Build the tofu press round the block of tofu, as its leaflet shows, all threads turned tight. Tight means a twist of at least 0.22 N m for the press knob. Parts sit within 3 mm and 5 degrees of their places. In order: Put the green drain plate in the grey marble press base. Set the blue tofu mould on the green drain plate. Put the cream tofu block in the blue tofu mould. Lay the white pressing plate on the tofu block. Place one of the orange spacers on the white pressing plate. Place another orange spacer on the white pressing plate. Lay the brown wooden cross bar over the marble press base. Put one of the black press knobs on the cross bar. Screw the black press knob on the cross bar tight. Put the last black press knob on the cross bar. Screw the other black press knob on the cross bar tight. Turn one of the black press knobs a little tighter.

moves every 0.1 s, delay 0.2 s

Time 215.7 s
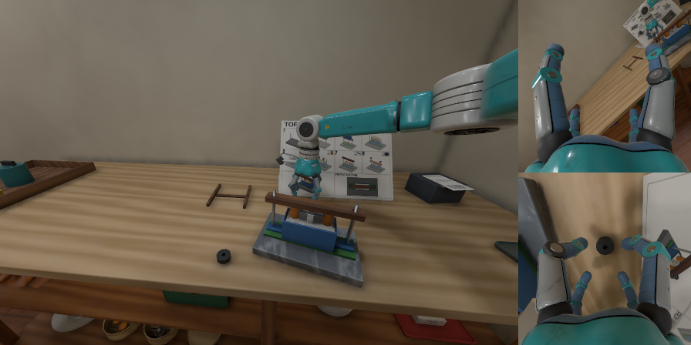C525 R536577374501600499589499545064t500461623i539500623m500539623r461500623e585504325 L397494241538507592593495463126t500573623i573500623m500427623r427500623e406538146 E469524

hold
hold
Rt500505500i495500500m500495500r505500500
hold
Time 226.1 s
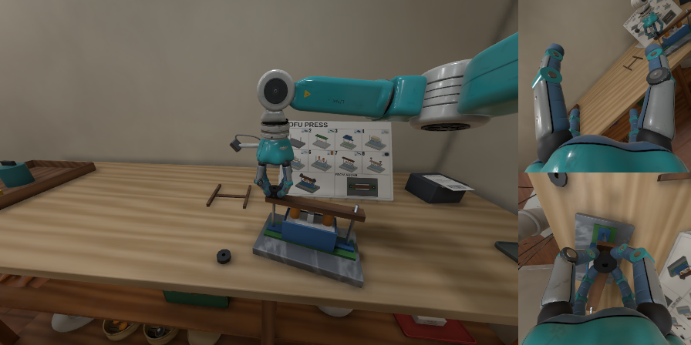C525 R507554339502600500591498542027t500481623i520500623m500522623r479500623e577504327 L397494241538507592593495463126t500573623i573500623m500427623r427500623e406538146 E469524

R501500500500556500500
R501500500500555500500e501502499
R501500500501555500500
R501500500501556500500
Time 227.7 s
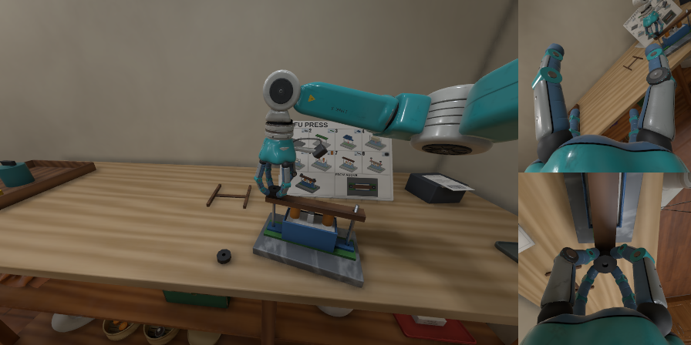C525 R508554339497600500404497473027t500481623i520500623m500522623r479500623e578513322 L397494241538507592593495463126t500573623i573500623m500427623r427500623e406538146 E469524

hold
R501500499500499498500t500510496i486499494m500485493r514499494
R501500499500497497500t500503498i495500498m500495498r505500498
R501500499500494498500t500499500i501500500m500501500r499500500
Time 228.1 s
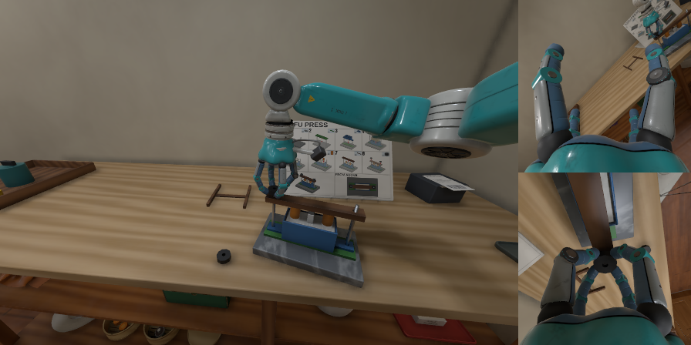C525 R507554339498600500403498478027t500481623i520500623m500522623r479500623e578513323 L397494241538507592593495463126t500573623i573500623m500427623r427500623e406538146 E469524

R501500499499488500500t500498500i502500500m500502500r498500500
R501500500499470500500t500497500i503500500m500503500r497500500
R501499500500451500500t500496500i504500500m500503500r496500500
R500498500500443500500t500494500i505500500m500504500r495500500
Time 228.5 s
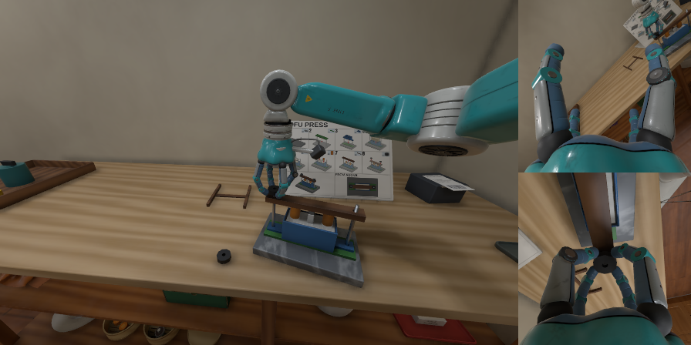C525 R508554339500600499407499463032t500479623i522500623m500524623r477500623e577511323 L397494241538507592593495463126t500573623i573500623m500427623r427500623e406538146 E469524

R499497499500442500500m500502500r497500500
R499497499500442500500
R499498499500442500500
R500498500500442500500i501500500
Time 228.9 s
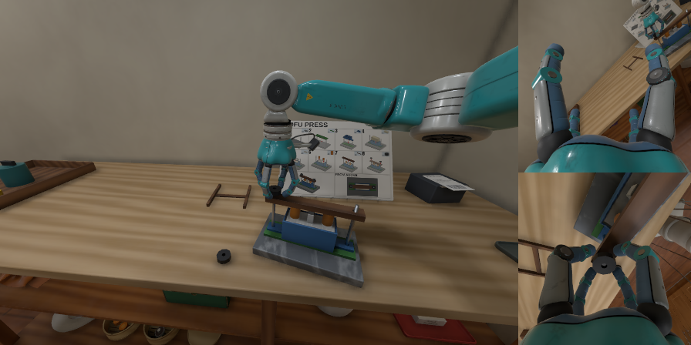C525 R507554339500600500466500406041t500473623i526500623m500527623r472500623e578505326 L397494241538507592593495463126t500573623i573500623m500427623r427500623e406538146 E469524

R500498500500442500500
R500498499500442500500
R500498499500442500500
R500498500500443500500
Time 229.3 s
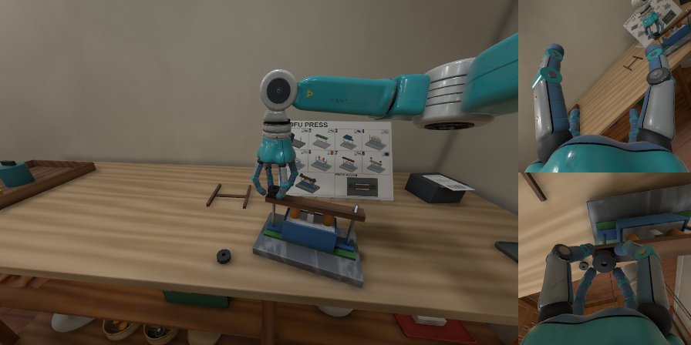C525 R507554339500600500550500414041t500472623i527500623m500527623r472500623e579501327 L397494241538507592593495463126t500573623i573500623m500427623r427500623e406538146 E469524

R500499500500443500500
R501499500500442499500
R501498499500442500500
R500499499500442500500
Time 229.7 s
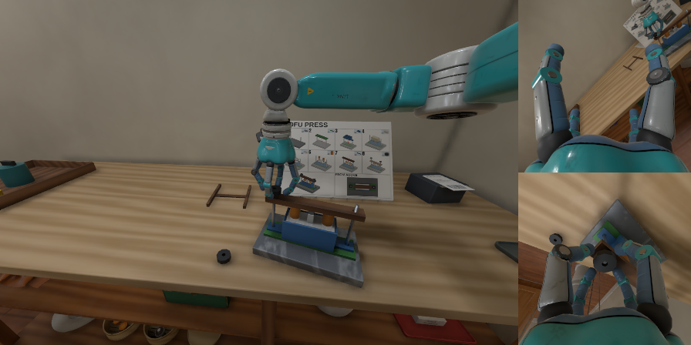C525 R507554339500600500598500483041t500472623i528500623m500527623r472500623e579497329 L397494241538507592593495463126t500573623i573500623m500427623r427500623e406538146 E469524

R500499500500442500500
R500498500500442499500
R501499500500442499500
R500499499500442500500
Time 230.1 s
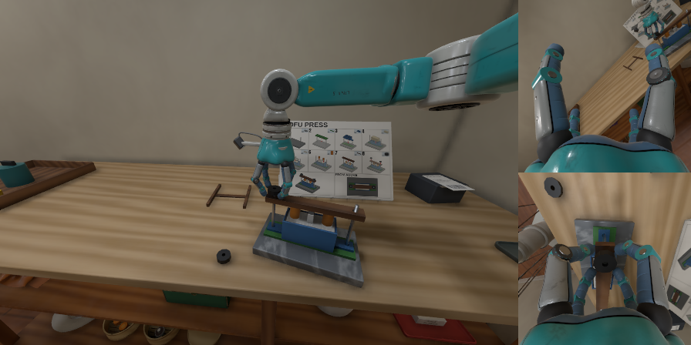C525 R507554339500600500576500565041t500472623i528500623m500527623r472500623e579493329 L397494241538507592593495463126t500573623i573500623m500427623r427500623e406538146 E469524

R500499499499442500500
R500498500500443499500
R500498500500442500500
R501499499500442500500
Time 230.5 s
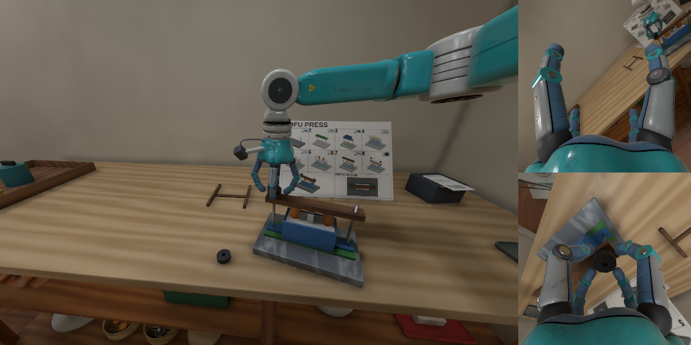C525 R507554339500600500499500600041t500472623i528500623m500527623r472500623e578490330 L397494241538507592593495463126t500573623i573500623m500427623r427500623e406538146 E469524

R501499500500446499500
R500498500500467499500
R500499499500488500500
hold
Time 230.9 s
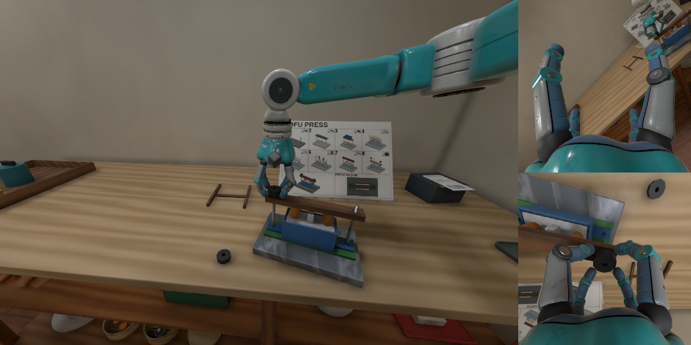C525 R507554339500600500427500569041t500472623i528500623m500527623r472500623e578488330 L397494241538507592593495463126t500573623i573500623m500427623r427500623e406538146 E469524

hold
R500498499500502500500t500504500i496500500m500496500r504500500
R500498499500503500500m500495500
R500499500500505500500t500505500i496500500m500495500r504500500
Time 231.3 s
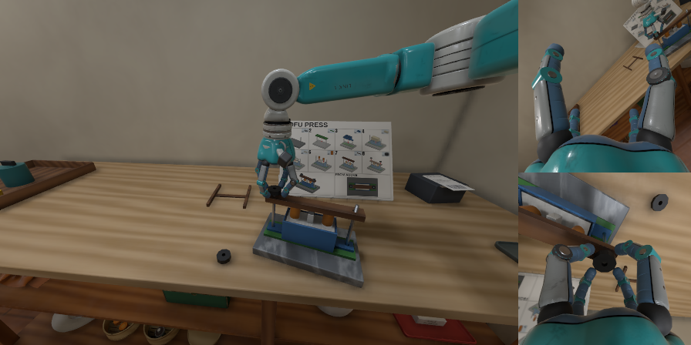C525 R507554339500600500424500565041t500472623i527500623m500527623r472500623e578488330 L397494241538507592593495463126t500573623i573500623m500427623r427500623e406538146 E469524

R500499500500511500500t500505500i496500500m500495500r505500500
R500499499500529500500t500505500i496500500m500495500
R500499499500547500500t500499500i496500500m500499500r505500500
R500499499500555501500i495500500r500500499
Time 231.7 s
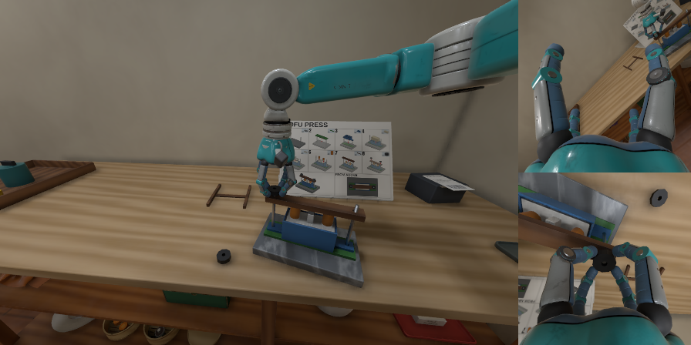C525 R507553339500600500442500581031t500478624i522500623m500522624r478500623e578489330 L397494241538507592593495463126t500573623i573500623m500427623r427500623e406538146 E469524

R500499499500557501500t500505498i496500498m500494497r505500498
R501499499500558500500t500511496i489500494m500486494r513500494
R501499499500557500500t500515494i482500491m500479490r520500491
R501499499501557501500t500514494i481500491m500479490r520500491
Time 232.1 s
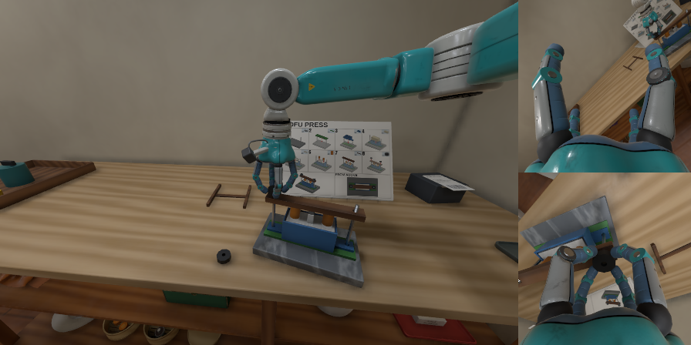C525 R507554339500600500512500599029t500479623i521500623m500522623r478500623e578491330 L397494241538507592593495463126t500573623i573500623m500427623r427500623e406538146 E469524

R501499499501557501500t500512495i484500493m500482492r517500493
R501499499500557500500t500510496i486500494m500484493r515500494
R500499499500557500500t500512495i484500493m500482492r516500493
R500499499500558500500t500513494i482500491m500480491r518500491
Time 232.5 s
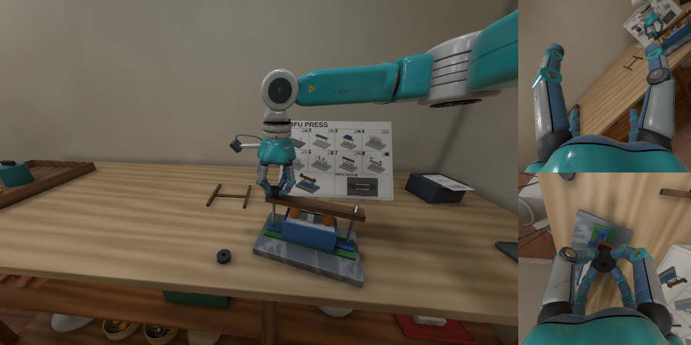C525 R507554339500600500583500556027t500480623i520500623m500521623r479500623e579494329 L397494241538507592593495463126t500573623i573500623m500427623r427500623e406538146 E469524

R500499499500557501500t500514494i481500491m500479490r520500491
R500499499501557501500
R500499498501557500500
R500499498500557500500
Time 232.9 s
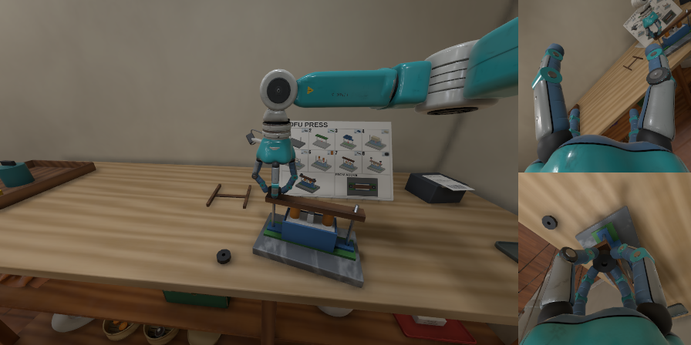C525 R507554339500600500593500462027t500480623i520500623m500521623r479500623e579497328 L397494241538507592593495463126t500573623i573500623m500427623r427500623e406538146 E469524

R500499499500557500500
R500499499500557500500e499513496
R500499499500558500500
R500499499501557500500
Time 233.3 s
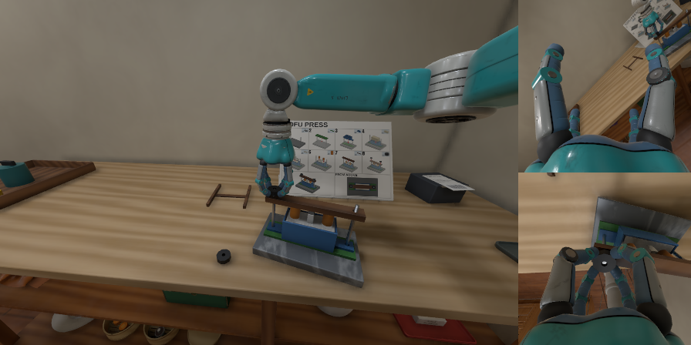C525 R507554339500600500542500409027t500480623i520500623m500520623r479500623e578502327 L397494241538507592593495463126t500573623i573500623m500427623r427500623e406538146 E469524

R500499499501557500500
R500499499500557501500t500510495i487500494m501486494r514500494
R500499499500557501500t500512495i486500494m501484493r516500493
R500499499500558500500t500510495i488500494m501486494r514500494
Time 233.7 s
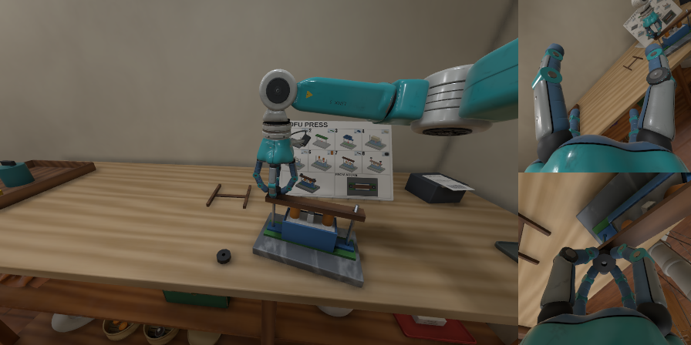C525 R507554339500600500458500409027t500480623i520500623m500520623r479500623e578506325 L397494241538507592593495463126t500573623i573500623m500427623r427500623e406538146 E469524

R500499499500553500500m501486493
R500499499500533500500m501486493
R501499499500512500500m501486494
Rt500511495i487500494m501485493r515500493
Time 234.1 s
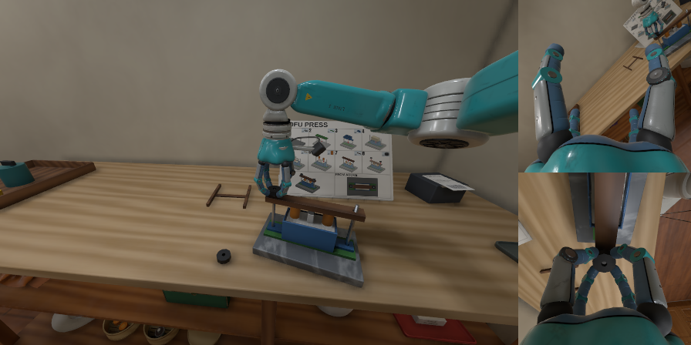C525 R507554339500600500406500466027t500479623i520500622m500521623r479500623e577510324 L397494241538507592593495463126t500573623i573500623m500427623r427500623e406538146 E469524

Ri488500495m502485494
Rt500508496i490500496m501488495r512500495
R500499500500499500500t500503499i497500499m500496499r504500499
R500499500500498500500t500499500i501500500m500501500r499500500
R501499499500495500500t500498500i502500500m500502500r498500500
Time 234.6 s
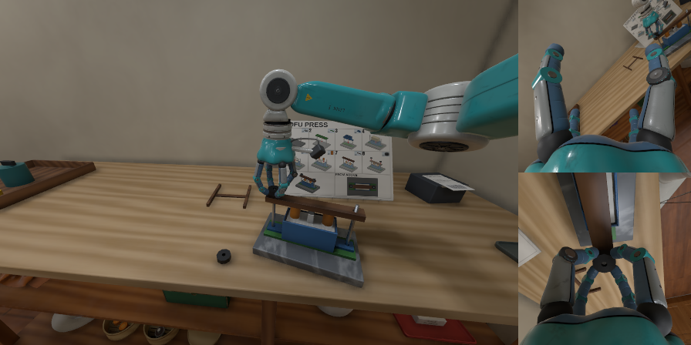C525 R507554339500600500404500471028t500479623i520500623m500521623r479500623e577510324 L397494241538507592593495463126t500573623i573500623m500427623r427500623e406538146 E469524

R501499499500488500500t500497500i503500500m500503500r497500500
R500499500500470500500t500496500i504500500m500504500r496500500
R500499500500452499500t500496500i505500500m500505500r496500500
R500499500500444499500t500497500m500503500
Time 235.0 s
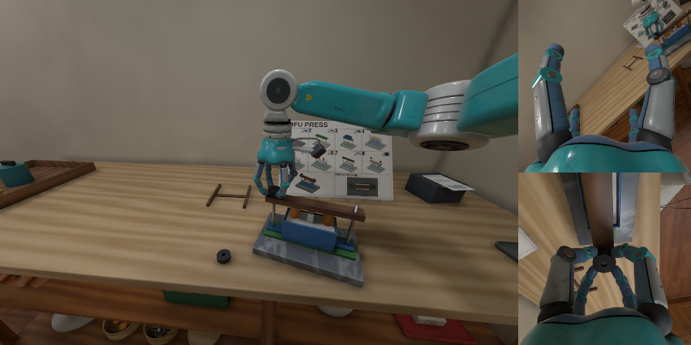C525 R507554339500600500410500456034t500476623i523500623m500524623r476500623e578509324 L397494241538507592593495463126t500573623i573500623m500427623r427500623e406538146 E469524

R500498500500443500500
R500498499499442500500
R501498499500442500500
R500499499500443500500
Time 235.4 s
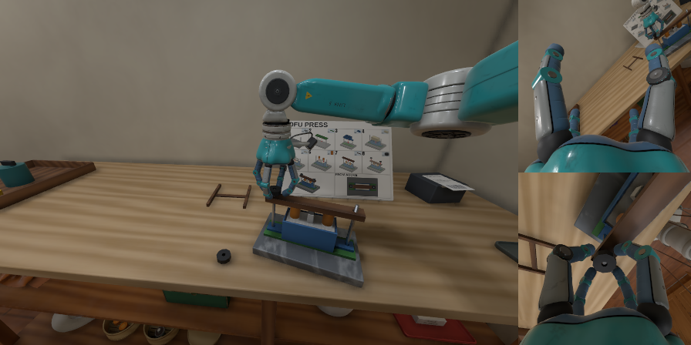C525 R507554339500600500472500404041t500473623i527500623m500527623r472500623e578504326 L397494241538507592593495463126t500573623i573500623m500427623r427500623e406538146 E469524

R500499500500443500500
R500499500500442500500
R500498499500442499500
R501498499500442499500
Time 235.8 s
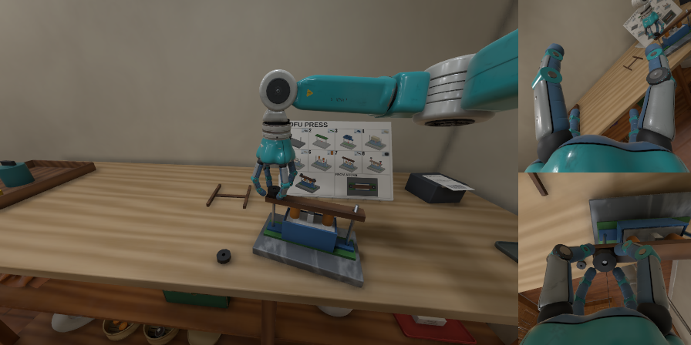C525 R507554339500600500556500417041t500473623i527500623m500527623r472500623e579499328 L397494241538507592593495463126t500573623i573500623m500427623r427500623e406538146 E469524

R501499500500442500500
R500499500499442500500
R500499499500443500500
R500498500500442500500
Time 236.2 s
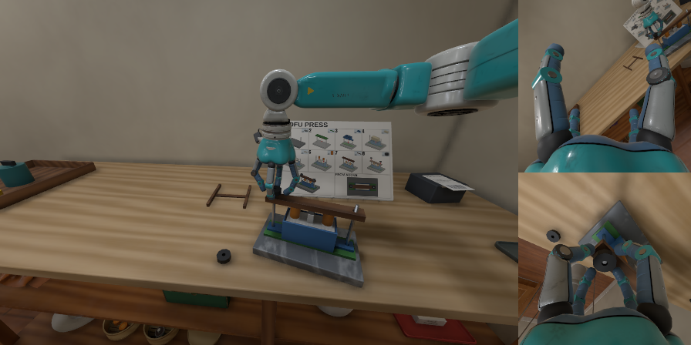C525 R507554339500600500600500490041t500473623i527500623m500527623r472500623e579496329 L397494241538507592593495463126t500573623i573500623m500427623r427500623e406538146 E469524

R501499500500442499500
R500498500500442499500
R500499499500442500500
R500499499499442500500
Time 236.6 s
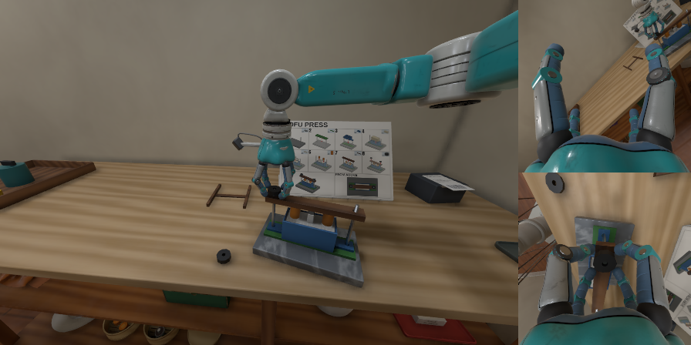C525 R507554339500600501572500570041t500473623i527500623m500527623r472500623e579492330 L397494241538507592593495463126t500573623i573500623m500427623r427500623e406538146 E469524

R501499500499441499500
R501498500500442499500
R500499499500443500500
R500498499500442500500
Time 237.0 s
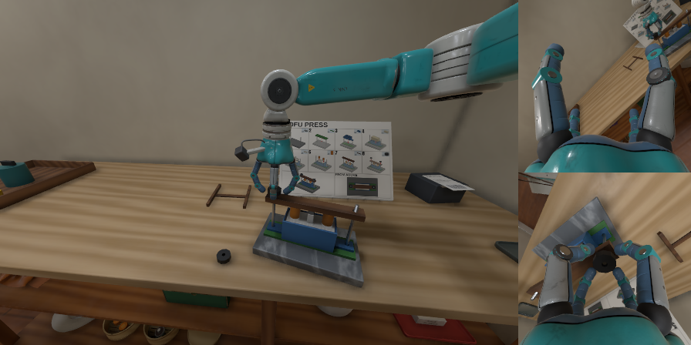C525 R507554339500600500492500600041t500473623i527500623m500527623r472500623e578490330 L397494241538507592593495463126t500573623i573500623m500427623r427500623e406538146 E469524

R500498500500446500500
R500499500500466500500
R500499500500488500500
hold
